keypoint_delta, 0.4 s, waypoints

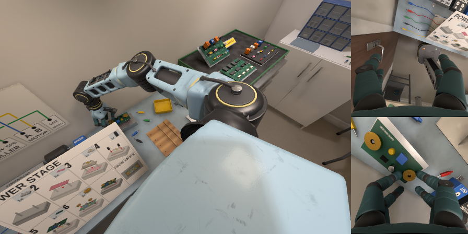R -361 607 382, -2 100 0, -15 0 -99, 27, tips 18 -22 131, 19 21 131, -19 20 130, -19 -20 131. L -515 227 -246, 0 100 0, 50 0 86, 112, tips 19 66 131, 19 -66 131, -19 -66 131, -19 66 131. Base. Head -60 56. Camera 1496, 0 83 56, 100 0 0

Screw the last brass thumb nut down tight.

R506491500487500507486500498t500500500i500500500m500501500r500498500 L500500500500500500500500500 B500500500
